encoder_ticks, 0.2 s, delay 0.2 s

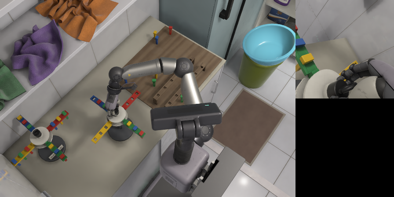R joints 122 39 67 93 146 69 117, 447 -25 1006, -1 -2 -100, -26 96 -2, 23, tips 12 21 104, 20 57 105, 5 58 105, -8 36 47. Torso joints 701. Base. Camera -102 329 2282, 32 -35 -88, -78 -63 -4
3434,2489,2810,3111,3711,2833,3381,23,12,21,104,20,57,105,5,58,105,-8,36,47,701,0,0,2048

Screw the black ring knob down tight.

3578,2550,2686,3284,3590,2583,3782,27,12,19,104,20,59,105,5,60,105,-8,36,47,701,0,0,2048
